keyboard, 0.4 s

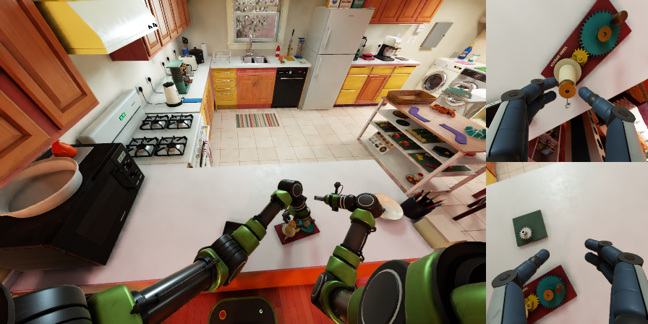R 428 738 446, 7 82 57, 99 2 -15, 54, tips 0 -36 146, 12 35 147, -12 35 147. L 247 768 333, -1 100 1, 79 1 -61, 33, tips 0 26 145, 12 -23 147, -12 -23 147. Base. Camera 1808, 1 72 69, 100 -1 0

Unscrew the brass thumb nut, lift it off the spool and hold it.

L> e40 x1
